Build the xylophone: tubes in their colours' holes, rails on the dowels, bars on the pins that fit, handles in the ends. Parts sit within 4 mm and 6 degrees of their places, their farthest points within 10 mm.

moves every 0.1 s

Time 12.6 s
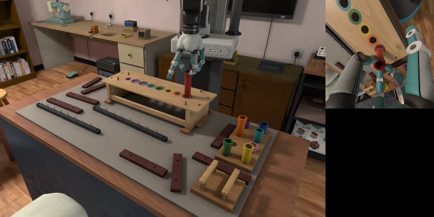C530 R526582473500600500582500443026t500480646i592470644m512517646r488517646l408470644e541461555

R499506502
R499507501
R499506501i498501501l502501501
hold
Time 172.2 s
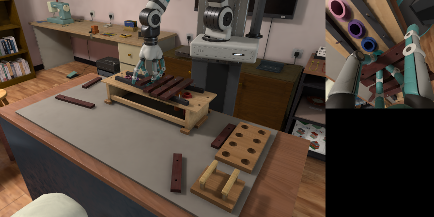C530 R487599500500600500582500443030t500476646i595469643m515518647r486518646l412471645e543463544

hold
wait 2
R501502500
R501505500m500493497
R501506501
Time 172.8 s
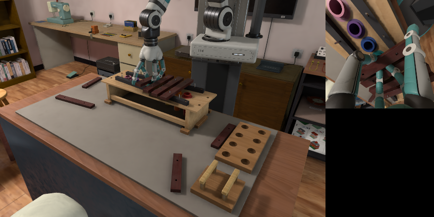C530 R487600500500600500582500443030t500476646i595469643m515518647r486518646l412471645e543464543

R500506501
hold
hold
Rm501495498
hold
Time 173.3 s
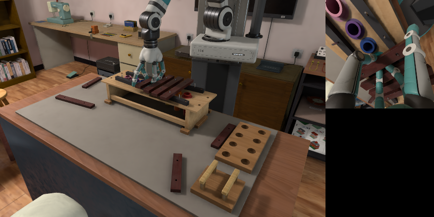C530 R487602500500600500583500443030t500476646i595469643m514518646r486517646l412471645e542464543

hold
R500500501t500506497i502499499m500497499r500496498
R499499502t500499500i501500500m500500501r500499500
Rm501500500r499500500
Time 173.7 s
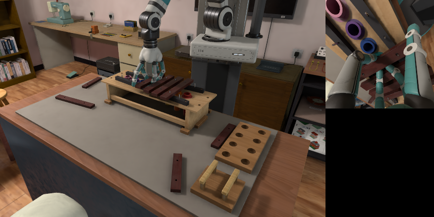C530 R487602500500600500583500444032t500475646i595469643m514519647r486518646l412471645e542464543

Rt500499500m501500500r499500500
Rt500499500m501501500r499500500
Rt500499500i502499499m502501500r498501500l498500499
Rt500496500i504498497m504505500r496504500l496499498
R500498501m505505500r495505500
R500493501m505506500
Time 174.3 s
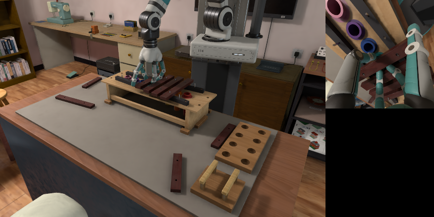C530 R487602500500600500582500443039t500471646i596469642m516521646r484521646l409470643e542464543

R498487501i501500500m504505500r496504500
R493479500500503500500i505499497m501502500r500501500l493497496
R484478499500507500500i510497493m499500500l490497494
R471484499500513500500i512496491r501500501l485495490
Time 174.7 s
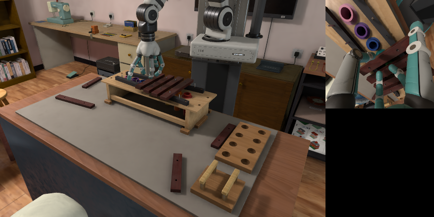C530 R483594500499600500580500439046t500470646i601467639m520525646r481524646l403468640e544463545

R460492498500517500500l489497493
R457498498500518500500i507498494l492498495
R457500498500518500500l495498496
R457500498500518500500i503499497l495498496
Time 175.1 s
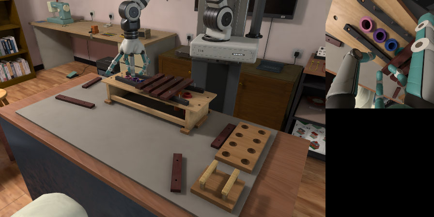C530 R465592499500600500561500421045t500470646i611464631m519525646r482524647l391465633e534468542

R457501498500518500500
R458502498500518501500
R458503499500518501500i502499498l499500499
R458504499500518501500i503499497
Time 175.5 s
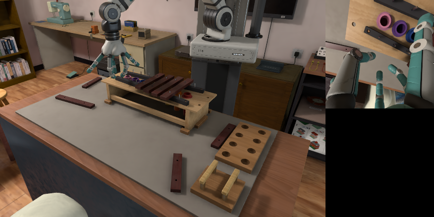C530 R446594497500600500537500407045t500470646i610464632m518525646r482524647l387463629e521476538

R458505499500518501500
R458507499499518501500
R459510500499518501500
R460513502500518500500
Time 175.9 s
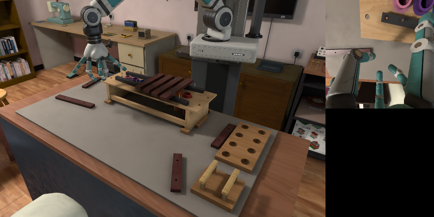C530 R427597497500600500510500400045t500470646i611464631m518525646r482524647l387463629e509488536

R460515503500518500500
R460519506500518501500
R461524510500518501500
R463528514499518501500
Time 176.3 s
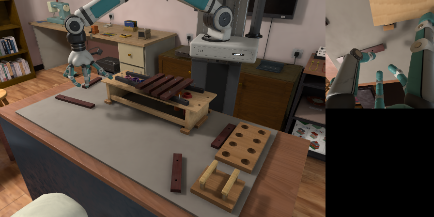C530 R409606499501600501482501402045t500470646i611464631m518525646r482524647l387463629e496505535

R465531516499517501500
R469530517500515501500
R475527516500513501500
R483518511500509501500
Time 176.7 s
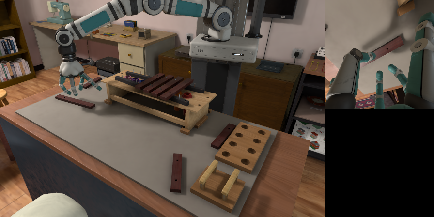C530 R395620506501600500459500409045t500470646i611464631m518525646r482524647l387463629e487527537

R491509506500505501500
R497503503
hold
hold
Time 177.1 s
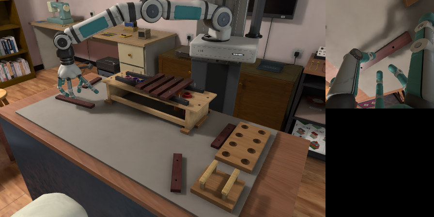C530 R392623508500600500455500411045t500470646i611464631m518525646r482524647l387463629e486533538

hold
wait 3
R502497500
hold
R502498500
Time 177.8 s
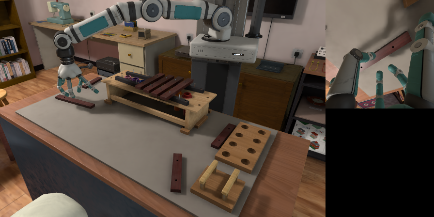C530 R392622507500600500455500411045t500470646i611464631m518525646r482524647l387463629e486532538

hold
hold
R502504501
R502510501
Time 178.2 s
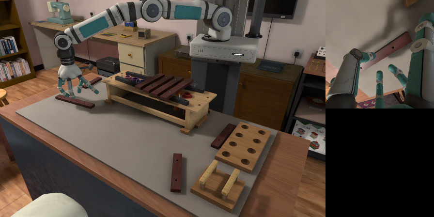C530 R393624507500600500455500411045t500470646i611464631m518525646r482524647l387463629e486532538

R502518501
R501522501
R501519501
R501511500
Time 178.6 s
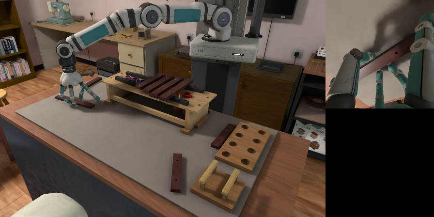C530 R393632508500600500455500411045t500470646i611464631m518525646r482524647l387463629e485539537

R501504500
hold
hold
hold
R501500501t500503500i501499498m498498501r503497500
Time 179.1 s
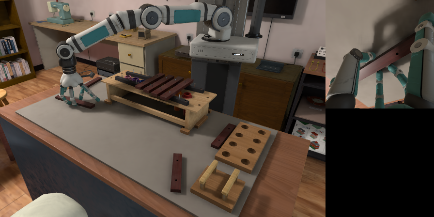C530 R392633507500600500455500411045t500470646i611464631m518525646r482524647l387463629e485540537

Rt500507500m496496501r505494500
Rt500510500m494493500r506492500
Ri503499497m493491500r504495500
Rt500499500m496495500r501499500
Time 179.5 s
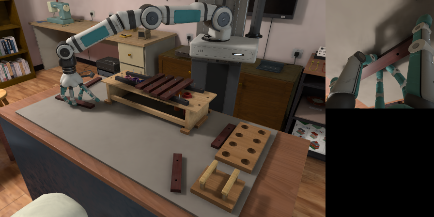C530 R392633508500600500455500411032t500477648i609464633m513520648r486520648l387463629e485540537

Rt500503498m499498499r502496498
R502499501t500508496i502500498m498496497r504493497l503501503
R502493501t500513494i498501502m497493495r505491495l506502505
R503485500t500513494i495502504m496492495r506490495
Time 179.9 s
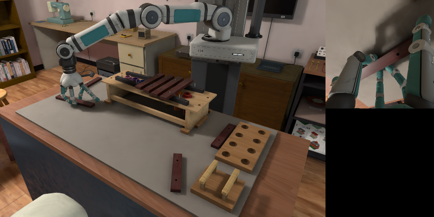C530 R393632508500600500455500411030t500477647i608465634m513519646r487519647l391465632e485539537

R512473496500504501500t500513494i494502505r505490495l506502505
R522465493500508500500i494502504l506502505
R533463489500512500500i494502504m498493497r503490496l506502505
R541467486500515500500m498492497l506502504
